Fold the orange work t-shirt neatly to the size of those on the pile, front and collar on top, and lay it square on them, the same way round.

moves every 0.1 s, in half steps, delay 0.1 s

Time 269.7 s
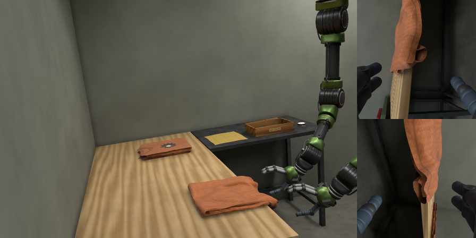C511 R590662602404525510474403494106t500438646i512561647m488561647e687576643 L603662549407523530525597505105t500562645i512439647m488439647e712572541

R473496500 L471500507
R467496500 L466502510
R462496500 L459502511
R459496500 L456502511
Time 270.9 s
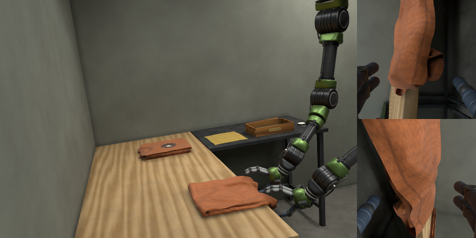C511 R570660602404525510475403494109t500436646i512563647m488563647e674574634 L581663554407523530525597505109t500564645i512437647m488437647e693576537

R462498500 L454498507
R465498500 L459500506
R467498500 L464500506
R473496500 L472498505
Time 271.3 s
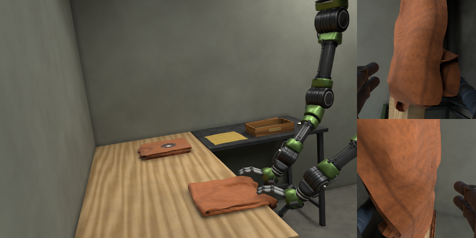C511 R563660602404525510475403495109t500436646i512563647m488563647e667572631 L572663555407523530525597505109t500564645i512437647m488437647e685576537

R484498501 L481498504
R490498501 L487498501
hold
hold
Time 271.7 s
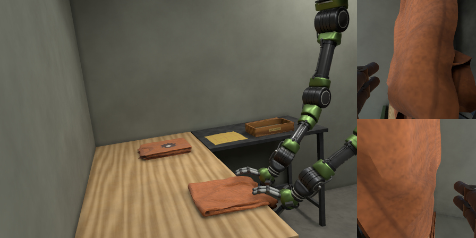C511 R559660602404525510474403494109t500436646i512563647m488563647e663570629 L569663555407523530525597505109t500564645i512437647m488437647e681576537

L501498501
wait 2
Rt500503499i500497499m500496500 L501496501t500496500i500504500m500504500
Rt500511499i500489499m500488500 L501494501t500488500i500512500m500512500
R504496502t500511500i500489500m500488500 L504492502t500488500i500512500m500512500
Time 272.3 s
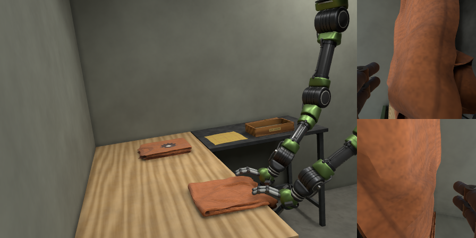C511 R559660602404525510474403494105t500438646i512560647m488560647e662570629 L568663555407523530526597505105t500561645i512439647m488440647e681576537

R506496503t500512500i500488500m500488500 L506488503t500488500i500512500m500512500
R507496504t500501500i500498500m500499500 L507486504t500499500i500501500m500501500
R508496506t500511500i500491500m500492500 L508484506t500489500i500508500m500508500
R510496505t500503500i500496500m500496500 L510486505t500497500i500504500m500504500
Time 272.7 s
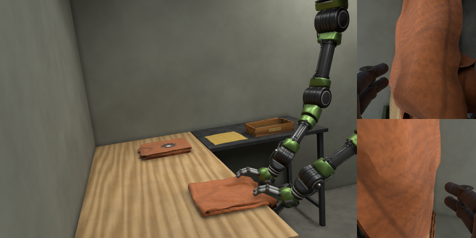C511 R560660603404525510474404494084t500449646i512550646m488549647e663571630 L569661556407523530526597505083t500550646i512450647m488451647e683576537

R510494505t500505500i500495500m500495500 L511486503t500495500i500505500m500505500
R511492503t500510499i500492500m500492500 L513488502t500491499i500508500m500508500
R514490503t500522497i500483499m500483499 L514488503t500478497i500516499m500516499
R518490505t500499500i500499500m500499500 L515488505t500501500i500501500m500501500
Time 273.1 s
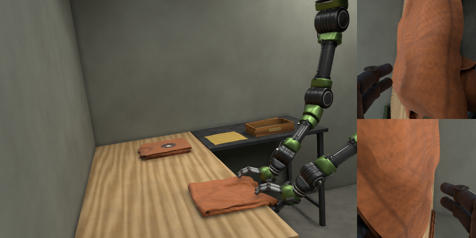C511 R561659603404525510474404494066t500458645i512541646m488541647e666572631 L571659556408523530526596505065t500542645i512459647m488459647e686576537

R517484503i500505500m500505500 L515484505t500504500i500495500m500495500
R513480502500500503500t500496500 L511482503t500506500
R511484503t500499500 L510484502
R504486502t500500501 L506486503t500501500
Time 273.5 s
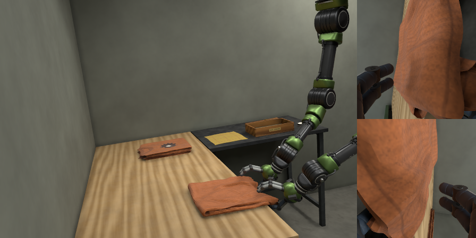C511 R564656604404524510475403495069t500455645i512542646m488542646e671573634 L573657557407523530525597505069t500545645i512458646m488458646e690576536

R503486500t500501500 L501486501t500499500
R500486500 L501488501
R503490500 L501488501
hold
